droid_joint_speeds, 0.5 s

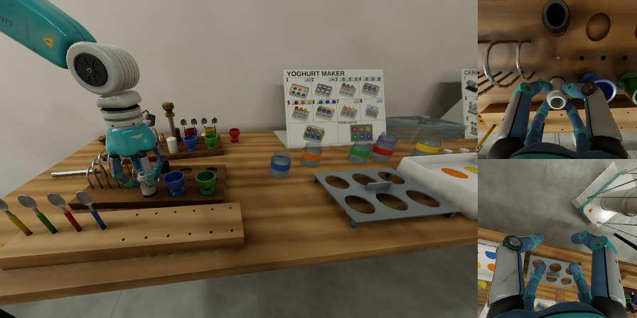R joints 99 79 -100 122 99 -69 -32, 388 -299 192, 1 1 -100, -2 100 1, 59, tips 0 -36 123, 36 0 123, 0 36 123, -36 0 123. L joints 88 79 -115 125 -101 53 45, 343 345 63, 0 2 -100, 94 -33 0, 23, tips 0 18 123, 19 0 122, 0 -18 123, -18 0 122. Torso joints 446. Base. Head 24 30. Camera 159 37 284, 79 35 -50, 41 -91 0

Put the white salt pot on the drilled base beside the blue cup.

[0.00, 0.00, 0.00, 0.00, 0.00, 0.00, 0.00, 0.53, 0.000, 0.000, 0.000, 0.000, 0.000, 0.000, 0.000, 0.000, 0.000, 0.000, 0.000, 0.000, 0.00, -0.03, -0.07, -0.02, -0.07, -0.08, 0.04, 0.93, 0.000, 0.000, 0.000, 0.000, 0.000, 0.000, 0.000, -0.002, 0.003, 0.000, 0.000, 0.000, 0.000, 0.000, 0.000, 0.000, 0.00, 0.00]
